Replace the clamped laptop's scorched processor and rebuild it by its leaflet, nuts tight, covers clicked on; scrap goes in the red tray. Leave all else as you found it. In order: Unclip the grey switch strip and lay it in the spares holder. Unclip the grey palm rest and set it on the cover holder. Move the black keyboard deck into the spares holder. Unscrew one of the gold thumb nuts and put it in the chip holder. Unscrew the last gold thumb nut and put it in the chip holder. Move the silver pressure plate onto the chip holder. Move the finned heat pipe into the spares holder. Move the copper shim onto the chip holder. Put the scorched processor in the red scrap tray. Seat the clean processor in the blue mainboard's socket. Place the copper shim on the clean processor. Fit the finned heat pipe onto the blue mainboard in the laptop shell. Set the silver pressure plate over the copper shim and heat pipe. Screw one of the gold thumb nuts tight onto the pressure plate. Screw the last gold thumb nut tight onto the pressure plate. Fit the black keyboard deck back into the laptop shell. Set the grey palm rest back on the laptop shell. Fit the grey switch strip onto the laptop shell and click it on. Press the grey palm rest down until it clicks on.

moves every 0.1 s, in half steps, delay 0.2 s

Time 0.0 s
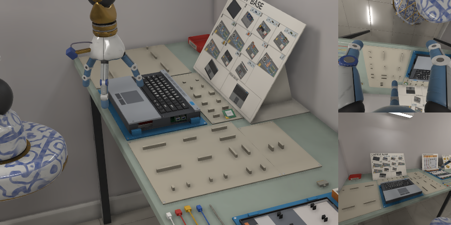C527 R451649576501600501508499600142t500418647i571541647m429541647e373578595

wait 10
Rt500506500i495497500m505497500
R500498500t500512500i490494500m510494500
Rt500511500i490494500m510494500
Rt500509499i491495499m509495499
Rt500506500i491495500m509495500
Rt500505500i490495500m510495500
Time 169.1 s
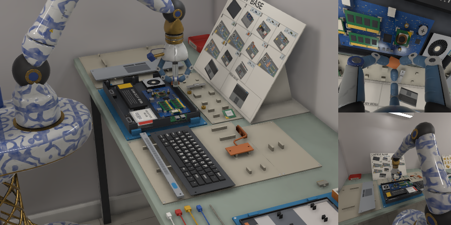C527 R494694681499600500502500600027t500478632i518510632m481510632e428591658

R550502503501536498500
R550502503501536498500
R545514505501532498500
R535528502500526500500
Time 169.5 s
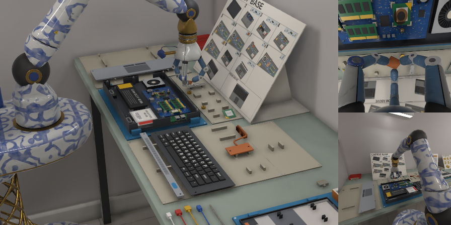C527 R505694682499600500529500596027t500478632i518510632m481510632e435597661

R520534501500514500500
R506530501
R500518500
R500506500501500498500
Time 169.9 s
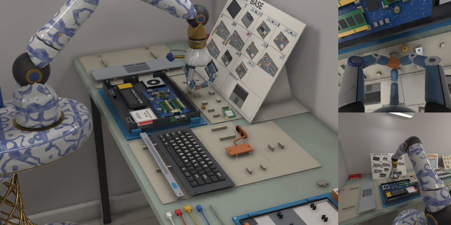C527 R512700683499600500544500590027t500478632i518510632m481510632e442603663

hold
hold
hold
R500510500
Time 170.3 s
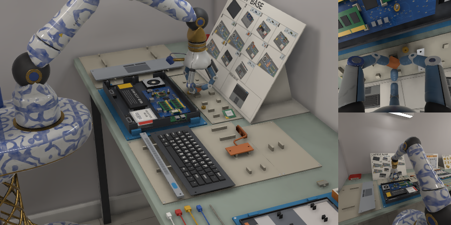C527 R512701683500600500544500590027t500478632i518510632m481510632e442604663

R500518500
R500520500
R500516500
hold
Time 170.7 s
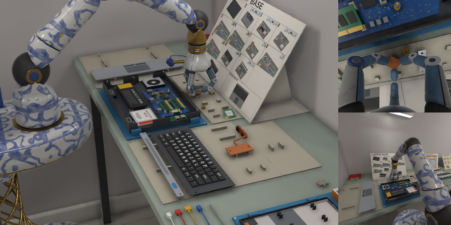C527 R512704683500600500544500590027t500478632i518510632m481510632e443604664

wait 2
Rt500501499i498499499m502499499
Rt500500501i499500500m501500500
Rt500499500i501501500m499501500
Rt500498500i502501500m498501500
Rt500497500i503502500m497502500
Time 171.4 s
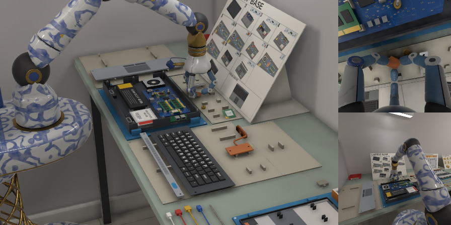C527 R512705683500600500544500590027t500478632i519510632m481510632e443605664

Rt500496500i503502500m497502500
Ri503502500
hold
Ri501501500
Rm500501500
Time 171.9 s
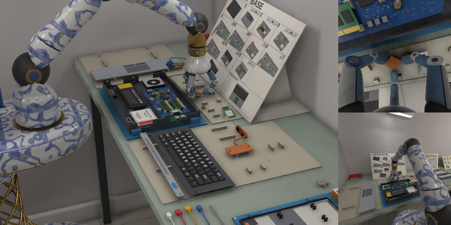C527 R512705683500600500544500590035t500474632i522512632m478512632e443605664

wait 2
R500496500
R500490500
R500486500
R500486500
R501490498
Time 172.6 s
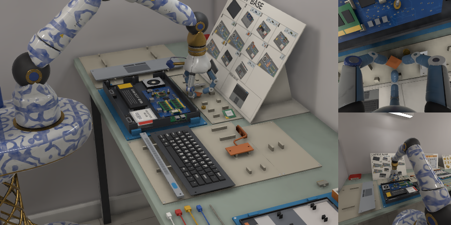C527 R512704683500600500544500590037t500473632i523513633m477513632e443605664

hold
hold
hold
R497478501500498500500t500502500i498499500m501499500
